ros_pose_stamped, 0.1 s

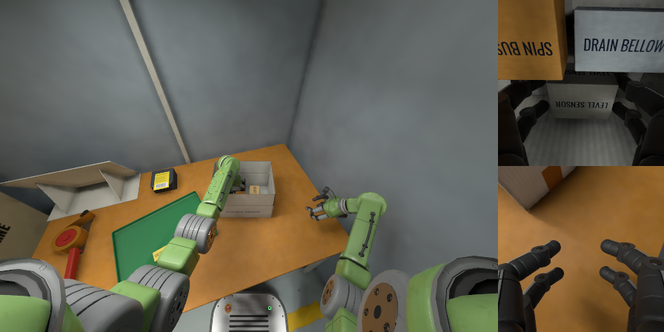R 483 -301 116, 40 41 -82, 71 -71 0, 45, tips 19 -30 146, 18 31 147, -18 31 147, -18 -30 147. L 643 83 43, 22 0 -98, 0 100 0, 80, tips 18 48 146, 18 -48 147, -18 -48 147, -18 48 146. Base. Head 0 48. Camera 112 -1 813, 67 0 -74, 0 -100 0
right_pose: {position: {x: 0.4830, y: -0.3008, z: 0.1158}, orientation: {x: -0.881, y: -0.364, z: -0.278, w: 0.117}}
right_gripper: {position: 0.0450}
right_thumb: {thumb_x: 0.0188, thumb_y: -0.0304, thumb_z: 0.1464}
right_index: {index_x: 0.0184, index_y: 0.0306, index_z: 0.1465}
right_middle: {middle_x: -0.0184, middle_y: 0.0309, middle_z: 0.1469}
right_ring: {ring_x: -0.0184, ring_y: -0.0302, ring_z: 0.1465}
left_pose: {position: {x: 0.6429, y: 0.0834, z: 0.0428}, orientation: {x: 0.000, y: 0.994, z: 0.000, w: 0.111}}
left_gripper: {position: 0.0800}
left_thumb: {thumb_x: 0.0183, thumb_y: 0.0481, thumb_z: 0.1463}
left_index: {index_x: 0.0184, index_y: -0.0479, index_z: 0.1465}
left_middle: {middle_x: -0.0184, middle_y: -0.0481, middle_z: 0.1467}
left_ring: {ring_x: -0.0184, ring_y: 0.0481, ring_z: 0.1464}
base: {forward: 0.0000, left: 0.0000, turn_left: 0.000}
head: {pan: -0.002, tilt: 0.837}

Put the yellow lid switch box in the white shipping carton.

right_pose: {position: {x: 0.4831, y: -0.3010, z: 0.1157}, orientation: {x: -0.881, y: -0.365, z: -0.278, w: 0.117}}
right_index: {index_x: 0.0184, index_y: 0.0311, index_z: 0.1464}
right_middle: {middle_x: -0.0184, middle_y: 0.0310, middle_z: 0.1469}
right_ring: {ring_x: -0.0184, ring_y: -0.0309, ring_z: 0.1467}
left_pose: {position: {x: 0.6429, y: 0.0838, z: 0.0519}, orientation: {x: 0.000, y: 0.994, z: -0.001, w: 0.111}}
left_gripper: {position: 0.0803}
left_thumb: {thumb_x: 0.0183, thumb_y: 0.0480, thumb_z: 0.1464}
left_index: {index_x: 0.0184, index_y: -0.0485, index_z: 0.1464}
left_middle: {middle_x: -0.0184, middle_y: -0.0487, middle_z: 0.1466}
left_ring: {ring_x: -0.0184, ring_y: 0.0489, ring_z: 0.1463}
base: {forward: 0.0001, left: 0.0001, turn_left: 0.000}
